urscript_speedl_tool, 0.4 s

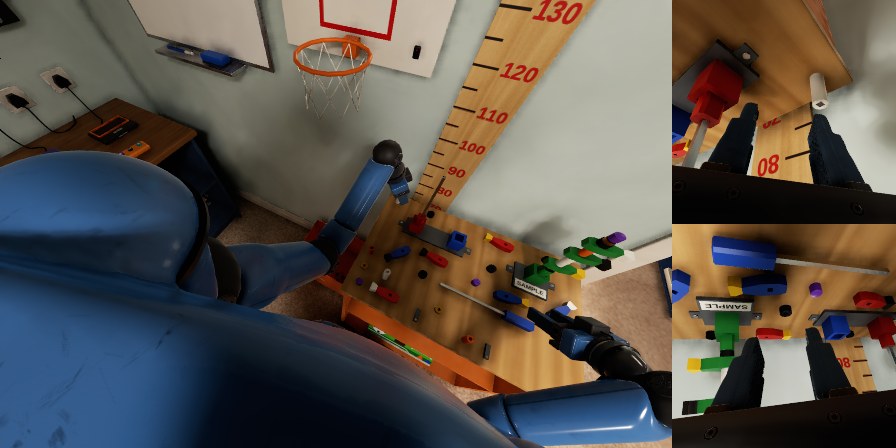R 493 568 99, 7 77 64, -99 0 11, 40. L 223 608 499, 40 90 14, -22 -6 97, 48. Base. Camera 1443, 0 85 53, 100 0 0

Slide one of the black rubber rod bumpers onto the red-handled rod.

speedl(in_tool([0.000, 0.000, 0.000, 0.00, 0.00, 0.00]), a=5) # right
rq_move(146) # right
speedl(in_tool([-0.142, -0.037, 0.101, 0.36, -0.08, 0.57]), a=5) # left
rq_move(124) # left
set_base([0.000, 0.000, 0.000])
